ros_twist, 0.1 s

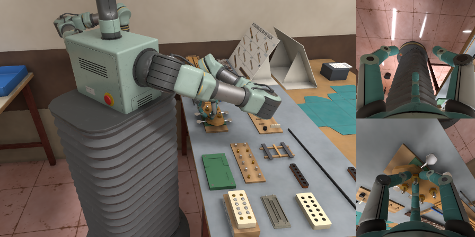R 360 -178 55, 4 -4 -100, 53 85 -1, 21, tips 0 -19 145, 15 9 146, -16 9 146. L 380 372 188, 0 -1 -100, 98 -18 0, 80, tips 0 48 147, 42 -24 146, -41 -24 146. Base. Camera -516 -736 709, 64 54 -55, 64 -77 -2

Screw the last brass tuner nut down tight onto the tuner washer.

right_twist: {linear: {x: 0.003, y: 0.006, z: 0.012}, angular: {x: 0.00, y: 0.01, z: 0.34}}
right_gripper: {position: 0.020}
right_thumb: {thumb_x: 0.000, thumb_y: 0.000, thumb_z: 0.000}
right_index: {index_x: 0.000, index_y: 0.000, index_z: 0.000}
right_middle: {middle_x: 0.000, middle_y: 0.000, middle_z: 0.000}
left_twist: {linear: {x: 0.000, y: 0.000, z: 0.000}, angular: {x: 0.00, y: 0.00, z: 0.00}}
left_gripper: {position: 0.080}
left_thumb: {thumb_x: 0.000, thumb_y: 0.000, thumb_z: 0.000}
left_index: {index_x: 0.000, index_y: 0.000, index_z: 0.000}
left_middle: {middle_x: 0.000, middle_y: 0.000, middle_z: 0.000}
cmd_vel: {linear: {x: 0.000, y: 0.000}, angular: {z: 0.00}}
